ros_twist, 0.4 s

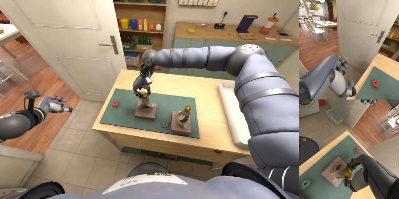R 513 -15 209, -4 -35 -94, 9 93 -35, 25, tips 13 26 124, 25 67 126, 6 66 125, -10 41 57, -22 41 52. L 454 361 248, 46 -45 -76, -71 -71 0, 24, tips 16 -20 106, 17 -74 108, 6 -43 74, -10 -40 66, -21 -39 60. Base. Head -5 53. Camera 124 -7 684, 60 -5 -80, -9 -100 0

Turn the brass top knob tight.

right_twist: {linear: {x: 0.001, y: -0.002, z: -0.001}, angular: {x: 0.01, y: -0.01, z: -2.08}}
right_gripper: {position: 0.009}
right_thumb: {thumb_x: 0.005, thumb_y: 0.002, thumb_z: -0.001}
right_index: {index_x: -0.002, index_y: -0.003, index_z: -0.002}
right_middle: {middle_x: 0.000, middle_y: 0.003, middle_z: 0.000}
right_ring: {ring_x: -0.001, ring_y: 0.007, ring_z: -0.005}
right_little: {little_x: 0.000, little_y: 0.000, little_z: 0.000}
left_twist: {linear: {x: 0.000, y: 0.000, z: 0.000}, angular: {x: 0.00, y: 0.00, z: 0.00}}
left_gripper: {position: 0.024}
left_thumb: {thumb_x: 0.000, thumb_y: 0.000, thumb_z: 0.000}
left_index: {index_x: 0.000, index_y: 0.000, index_z: 0.000}
left_middle: {middle_x: 0.000, middle_y: 0.000, middle_z: 0.000}
left_ring: {ring_x: 0.000, ring_y: 0.000, ring_z: 0.000}
left_little: {little_x: 0.000, little_y: 0.000, little_z: 0.000}
cmd_vel: {linear: {x: 0.000, y: 0.000}, angular: {z: 0.000}}
head: {pan: 0.00, tilt: 0.00}
